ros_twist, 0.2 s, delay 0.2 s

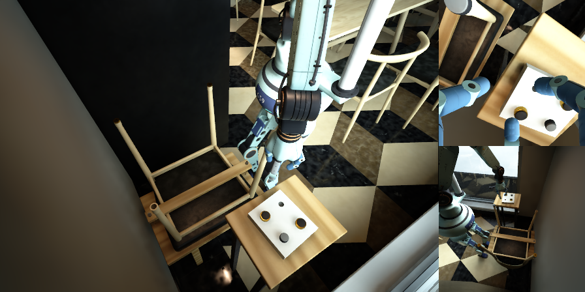R 288 319 144, 0 0 -100, -3 100 0, 55, tips 0 -36 147, 31 18 146, -31 18 146. Base. Camera 619 564 740, -29 -53 -79, -86 51 -2

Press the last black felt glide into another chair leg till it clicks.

twist: {linear: {x: 0.108, y: 0.217, z: -0.078}, angular: {x: 0.00, y: 0.00, z: 0.00}}
gripper: {position: 0.055}
thumb: {thumb_x: 0.000, thumb_y: 0.000, thumb_z: 0.000}
index: {index_x: 0.000, index_y: 0.000, index_z: 0.000}
middle: {middle_x: 0.000, middle_y: 0.000, middle_z: 0.000}
cmd_vel: {linear: {x: 0.000, y: 0.000}, angular: {z: 0.00}}
